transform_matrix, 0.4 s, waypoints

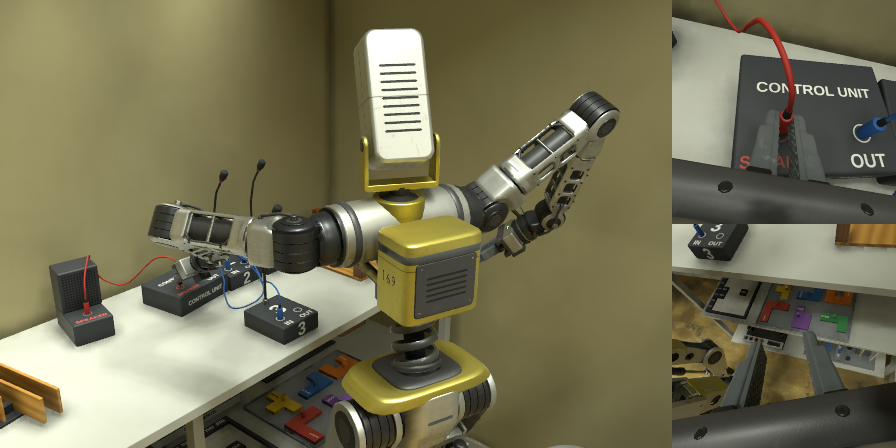R 210 -359 985, 55 56 -62, 72 -70 0, 35. L 647 283 894, 75 25 -61, 31 -95 0, 10. Base. Camera -1043 726 1688, 82 -45 -35, -48 -88 0
right matrix: 0.432 0.718 0.547 0.210 0.445 -0.696 0.563 -0.359 0.785 0.000 -0.620 0.985; gripper: 0.035
left matrix: 0.581 0.312 0.752 0.647 0.190 -0.950 0.247 0.283 0.792 -0.001 -0.611 0.894; gripper: 0.010
base: 0.000 0.000 0.000

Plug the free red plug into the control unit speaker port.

right matrix: 0.432 0.718 0.546 0.211 0.445 -0.697 0.563 -0.359 0.784 0.000 -0.620 0.985
left matrix: 0.585 0.312 0.748 0.647 0.190 -0.950 0.248 0.283 0.788 -0.003 -0.615 0.877; gripper: 0.000
